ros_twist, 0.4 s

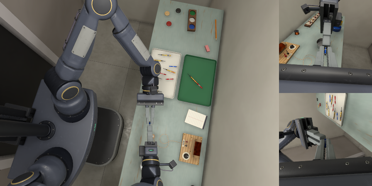R 433 106 183, -19 92 -34, 7 -34 -94, 3. L 427 138 185, 20 -92 -34, -98 -21 0, 7. Camera 395 73 982, -5 22 -98, 98 21 0

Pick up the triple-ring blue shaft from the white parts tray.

right_twist: {linear: {x: 0.002, y: -0.005, z: 0.003}, angular: {x: 0.00, y: 0.00, z: 0.00}}
right_gripper: {position: 0.000}
left_twist: {linear: {x: -0.002, y: 0.003, z: 0.001}, angular: {x: 0.02, y: -0.01, z: -0.04}}
left_gripper: {position: 0.020}
